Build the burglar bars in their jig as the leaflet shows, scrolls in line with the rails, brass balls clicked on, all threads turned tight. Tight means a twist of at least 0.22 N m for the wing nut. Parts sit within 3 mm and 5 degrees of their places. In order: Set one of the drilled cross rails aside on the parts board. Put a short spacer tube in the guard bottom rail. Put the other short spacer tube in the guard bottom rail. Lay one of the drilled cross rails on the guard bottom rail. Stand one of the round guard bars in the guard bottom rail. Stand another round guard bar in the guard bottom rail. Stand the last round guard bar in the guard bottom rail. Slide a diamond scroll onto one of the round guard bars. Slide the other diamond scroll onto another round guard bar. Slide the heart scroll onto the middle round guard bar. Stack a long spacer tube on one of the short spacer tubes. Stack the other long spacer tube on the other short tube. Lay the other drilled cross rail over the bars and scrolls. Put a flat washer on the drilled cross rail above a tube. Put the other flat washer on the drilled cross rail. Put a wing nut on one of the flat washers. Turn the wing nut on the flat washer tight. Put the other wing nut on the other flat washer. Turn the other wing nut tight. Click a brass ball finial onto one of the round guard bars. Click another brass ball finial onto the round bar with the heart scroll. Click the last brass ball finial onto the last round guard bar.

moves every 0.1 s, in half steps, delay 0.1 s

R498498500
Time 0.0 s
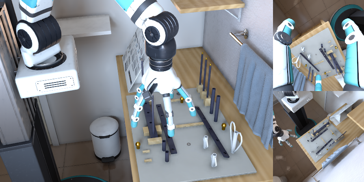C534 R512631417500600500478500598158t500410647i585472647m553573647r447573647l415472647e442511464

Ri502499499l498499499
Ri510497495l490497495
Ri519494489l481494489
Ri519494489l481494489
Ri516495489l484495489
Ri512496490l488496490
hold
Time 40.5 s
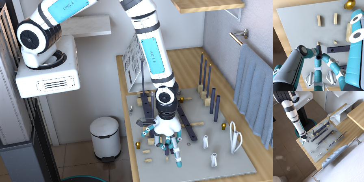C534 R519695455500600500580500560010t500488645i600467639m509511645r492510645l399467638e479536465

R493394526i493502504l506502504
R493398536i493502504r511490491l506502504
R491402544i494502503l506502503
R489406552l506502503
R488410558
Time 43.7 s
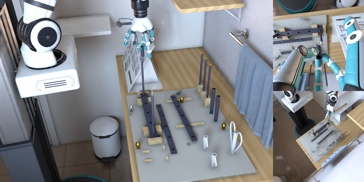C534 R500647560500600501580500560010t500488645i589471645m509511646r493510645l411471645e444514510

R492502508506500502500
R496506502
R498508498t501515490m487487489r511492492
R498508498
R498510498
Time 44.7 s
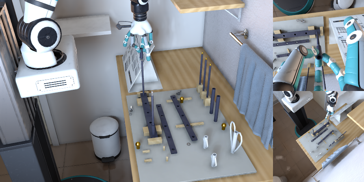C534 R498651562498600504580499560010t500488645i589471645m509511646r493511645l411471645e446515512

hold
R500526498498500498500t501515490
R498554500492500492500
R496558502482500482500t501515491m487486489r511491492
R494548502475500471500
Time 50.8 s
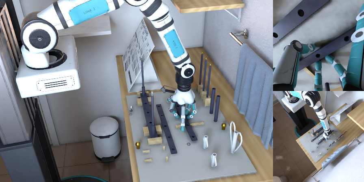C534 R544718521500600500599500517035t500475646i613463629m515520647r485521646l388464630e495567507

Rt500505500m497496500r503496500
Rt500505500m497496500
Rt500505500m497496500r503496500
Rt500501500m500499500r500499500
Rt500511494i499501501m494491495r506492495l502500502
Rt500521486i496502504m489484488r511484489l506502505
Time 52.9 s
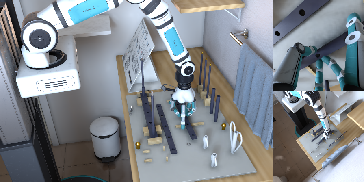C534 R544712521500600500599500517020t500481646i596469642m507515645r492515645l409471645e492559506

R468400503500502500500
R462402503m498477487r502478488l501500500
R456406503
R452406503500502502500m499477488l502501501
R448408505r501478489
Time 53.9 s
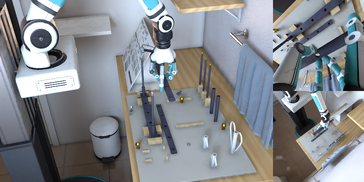C534 R518662524501600500599499514020t500480646i596469642m508515645r491515645l411471645e457517501

R436436504500502502500
R442462504m502477489r499478490
R458492501500502500500
R478520501
R490526498t500529479m502477489r498478489
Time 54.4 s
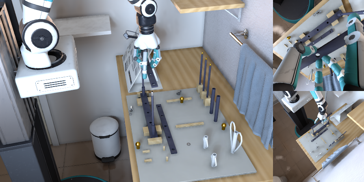C534 R504653525501600500599499512020t500480646i596469642m509515645r491515645l411471645e446511498

R496512498500500502500
R498500496
Rm503477489r497478489
hold
Rm504477489r496478490
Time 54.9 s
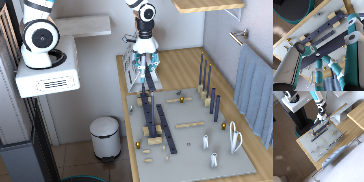C534 R503656525500600500599500512020t500480646i596469642m509514645r491514645l411471645e447512499

hold
hold
hold
Rm504478490r495478491
hold
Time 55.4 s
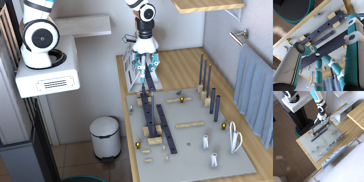C534 R503656525500600500599500512020t500480646i596469642m510514645r490514645l411471645e447512499

R498498498
hold
hold
hold
R500500498498500500500
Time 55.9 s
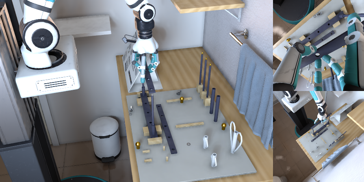C534 R503656525500600500599500512021t500480646i596469642m510514645r489514646l411471645e447512499

R502504498494500498500
R500506498
R498506498
R498506496500500500500
R500508498
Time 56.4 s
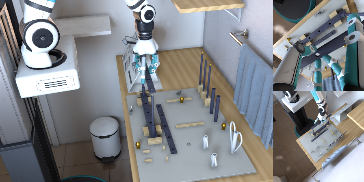C534 R504659525501600497599500512021t500480646i596469642m511514645r488514646l411471645e449513501

R500510498
R498510498t500531478m505477490r497478489
R498506498
hold
hold
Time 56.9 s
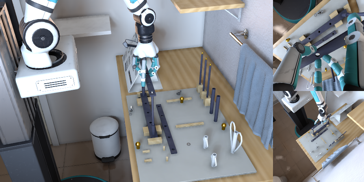C534 R504662525500600497599500512022t500480646i596469642m512514646r488514646l411471645e452515502

hold
hold
R498498496504500500500
R498502496508500502500
R500504496508500502500
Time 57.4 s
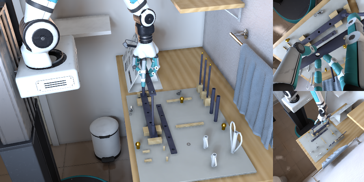C534 R504662525500600499599500512022t500480646i596469642m512514646r488514646l411471645e452515501

R500504498m502478489
R498502498
R498502498
hold
R502498498
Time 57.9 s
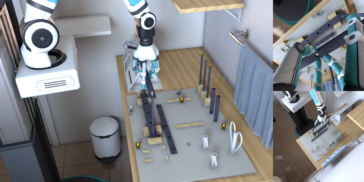C534 R504664525500600501599500512022t500480646i596469642m512514646r488514646l411471645e454515502

hold
R498496500
R494496500
R494498498
R496498494
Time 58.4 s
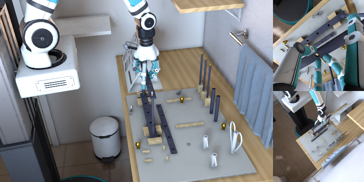C534 R504664526500600501599500512022t500480646i596469642m512514646r488514646l411471645e454516502

R498496492
R500496494
hold
R500498496
R500500498
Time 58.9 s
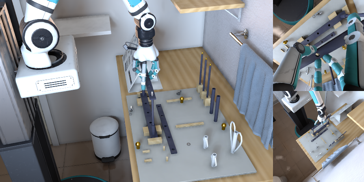C534 R504664525500600502599500512022t500480646i596469642m512514646r488514646l411471645e454516502

R498504500
R498506498
R498504498
R500500498
Rt500531477m501478489
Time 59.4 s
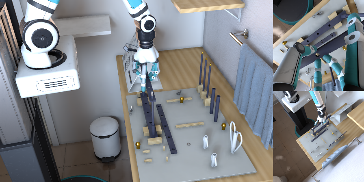C534 R504666525500600501599500512022t500480646i596469642m512514646r488514646l411471645e455517502

hold
hold
R498522498
R498552498
R498574498
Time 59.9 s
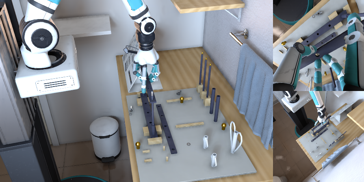C534 R504672525500600501599500512022t500480646i596469642m512514646r488514646l411471645e460520504

R500582498m500478489r498479490
R498586498
R498584496
R498568496
R498550498
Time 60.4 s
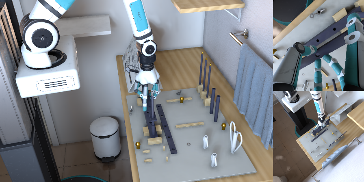C534 R504696525499600501599500512022t500480646i596469642m512514646r488514646l411471645e476536511

R498532498
R498518498
R498506498
hold
hold
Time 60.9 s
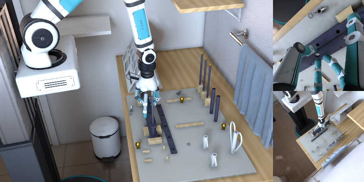C534 R504701525500600501599500512022t500480646i596469642m512514646r488514646l411471645e479540513

R498500498t500524484m496485492r502485492
Rt500509496m500494498r500495498
Rt500499500m501500500r499500500
R498494498m501500500r499500500
R498476498t500500499m502500500r499500500
R494460498t500500499m502500500r499500500
R480460501t500498500m502502500r498502500
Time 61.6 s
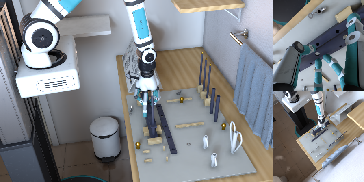C534 R504698525500600502599500512025t500478646i596469642m512515646r487516646l411471645e476537512

R472472503t500493500i508497494m504507500r496507500l488496494
R480486503i509497493m504508500r495507500l485495491
Rt500495500i509497493l485495491
Ri510497492r498504501l490497493
Ri508497493l490497492
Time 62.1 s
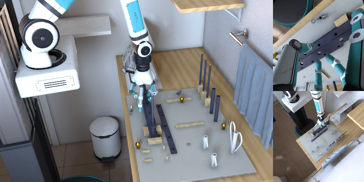C534 R500693526500600501599500512041t500471646i605466636m517523646r483522646l396466637e473533512

Ri506498495l494498495
Rt500503502i493503506m499500502r501500502l507503505
Rt500526499i463514522m498498505r503499505l533514520
Rt500545490i435525526m497498508r504498508l561525524
Rt500548483i426528518m500501507r502502507l572529517
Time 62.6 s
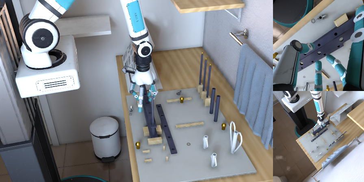C534 R500693526500600501599500512034t500483648i594470644m517524650r483524650l406471644e473533512

Ri447520507m497497503r504497503
Ri471511500m497496500
Rt500504497m498497500r502497500l509504499
Rt500497503i489503496m499498498r502497497l505501497
Rt500489508i487502485m498496486r502495486l509500486
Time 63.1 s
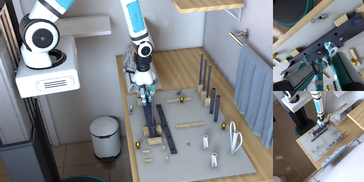C534 R500693526500600501599500512034t500523632i531494656m514521655r487522655l469496656e473533512

Rt500486510i489500466m499497467r501495467l511498467
Rt500483510i501496458m501500458r495503459l502495457
Rt500486509m503506469r496506466l494494466
Ri509496485
Rt500493504i505498496m502504493l496498494
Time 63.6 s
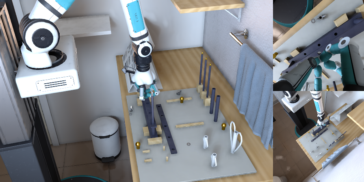C534 R500693526500600501599500512019t500504645i522493612m514519612r485520611l476492611e473533512

Ri503499497m502503497r499502497l498499498
R498498498498494500500i502499497m501502497
R498496498498472500500m501501499l499500499
R498496498500448500500
R498494498502438498500
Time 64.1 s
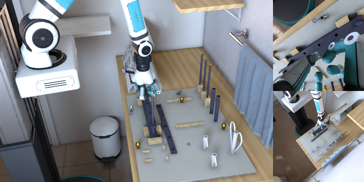C534 R500693526500600500596500527020t500500647i525492608m515522609r484522608l474492608e473533512

R496492498502436498500
R496490498500434500500
R494490500500434500500
R492488500500436500500
R490486500500436498500
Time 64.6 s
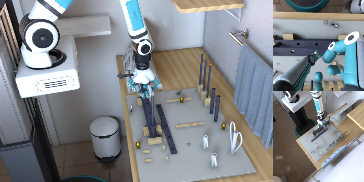C534 R498691526500600501558500582020t500500647i525492608m516522609r484522608l474492608e471531512

R488484500500436498500
R486482500500436500500
R482484500500436500500
R480488503500436500500
R476492503500434500500
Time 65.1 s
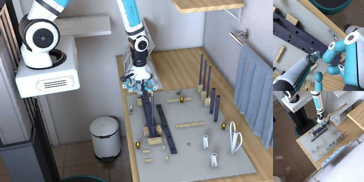C534 R495687527500600501505499600020t500500647i525492608m516522609r484522608l474492608e467527512

R474498503500434500500
R474508503500436500500
R474520505500436498500
R476530505500436498500
R476538503500436500500
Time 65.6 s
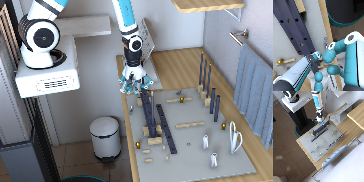C534 R488690529500600500446500584020t500500647i525492608m516522609r484522608l474492608e467529516

R480544501500436500500
R482552500500436500500
R484560502500436500500
R488562502500438500500
R490556500502448500500
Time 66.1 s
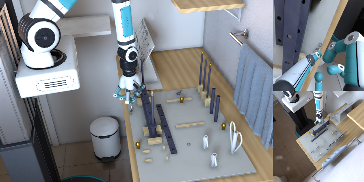C534 R484705530500600500407500537020t500500647i525492608m516522609r484522608l474492608e474543524

R494544498502462500500
R498524496500480500500
hold
R498498498
hold
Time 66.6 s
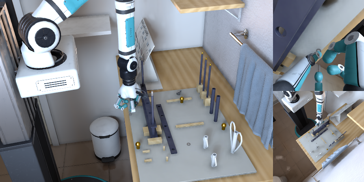C534 R483713530499600500401499514020t500500647i525492608m516522609r484522608l474492608e478549526

hold
hold
R496510500500500498500
R492524504
R492528504
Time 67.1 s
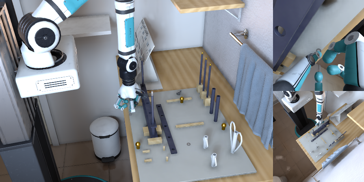C534 R482715530500600500401500514020t500500647i525492608m516522609r484522608l474492608e478551528

R496522502
R498512498
hold
R502502488
R505502480t500496502
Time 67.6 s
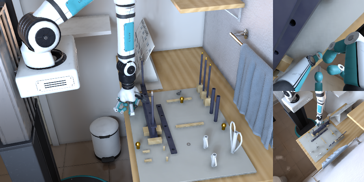C534 R482719531500600500401500514022t500503645i525492608m516522609r484522608l474492608e480554528

R507502476t500495502
R507502476t500494503
R504500484t500493504
hold
Rt500496502
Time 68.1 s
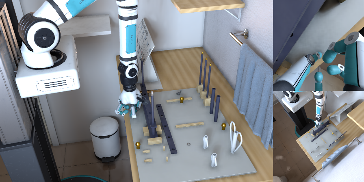C534 R484719526500600500401500514020t500501646i525492608m516522609r484522608l474492608e482554525

Rt500496502
R500496498
R502474498
R504446498
R510420500t500502499
